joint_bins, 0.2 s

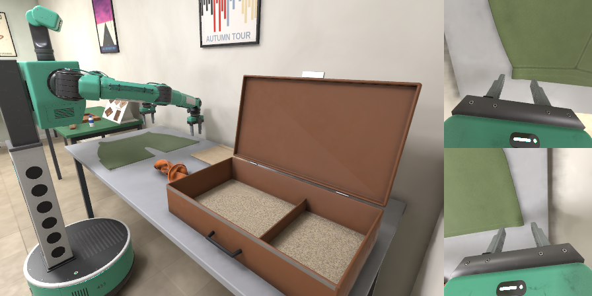R joints 80 17 -100 43 -88 75 -64, 785 -206 867, 0 0 -100, 100 1 0, 57. L joints 87 35 -107 83 -90 72 -44, 661 215 893, -1 0 -100, -100 4 1, 57. Torso joints 686. Base. Camera -214 -1463 1345, 66 66 -35, 71 -71 -1

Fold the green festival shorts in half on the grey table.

126 125 128 122 128 128 125 132 122 128 127 123 125 121 129 133 128 128 128 128
